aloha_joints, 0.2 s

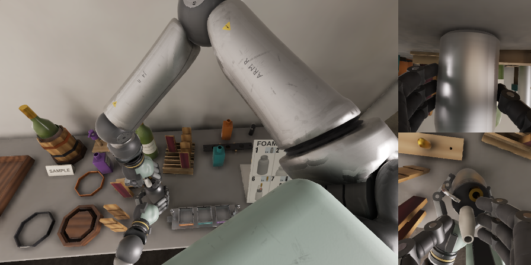R joints 113 1 -130 108 -46 11 -68, 440 -5 198, 0 -1 -100, -17 -99 1, 31, tips 0 -25 145, 23 23 146, 0 23 147, -23 23 146. L joints 0 31 -61 104 19 -16 -71, 448 -17 66, 73 -56 -40, 61 79 1, 67, tips 0 45 145, 23 -39 146, 0 -39 146, -23 -37 146. Torso joints 843. Base. Head -30 50. Camera 121 -37 785, 55 -32 -77, -50 -87 0
[-0.006, 0.546, -1.065, 1.815, 0.330, -0.280, -1.235, 0.53, 0.000, 0.045, 0.145, 0.023, -0.039, 0.146, 0.000, -0.039, 0.146, -0.023, -0.037, 0.146, 1.971, 0.018, -2.277, 1.878, -0.811, 0.189, -1.186, 0.25, 0.000, -0.025, 0.145, 0.023, 0.023, 0.146, 0.000, 0.023, 0.147, -0.023, 0.023, 0.146, 0.843, 0.000, 0.000, 0.000, -0.524, 0.872]

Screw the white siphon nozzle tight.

[-0.007, 0.546, -1.065, 1.815, 0.332, -0.279, -1.237, 0.41, 0.000, 0.014, 0.140, 0.023, -0.021, 0.143, 0.000, -0.022, 0.144, -0.023, -0.022, 0.144, 1.978, 0.010, -2.283, 1.880, -0.807, 0.193, -1.648, 0.25, 0.000, -0.025, 0.145, 0.023, 0.023, 0.146, 0.000, 0.024, 0.147, -0.023, 0.023, 0.146, 0.842, 0.000, 0.000, 0.000, -0.524, 0.872]
